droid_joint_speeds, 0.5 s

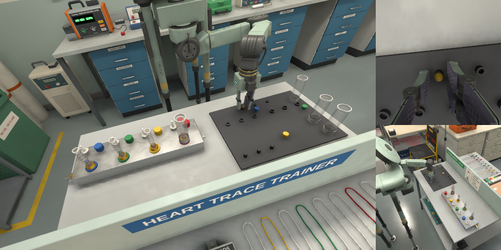R joints -93 93 78 133 80 97 146, 534 155 34, 0 0 -100, 11 99 0, 24. Torso joints 605. Base. Camera 1040 -175 521, -69 11 -71, 26 96 -11

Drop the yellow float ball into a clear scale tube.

[0.00, 0.00, 0.00, 0.00, 0.00, 0.00, 0.00, 0.93, 0.000, 0.000, 0.000, 0.000]
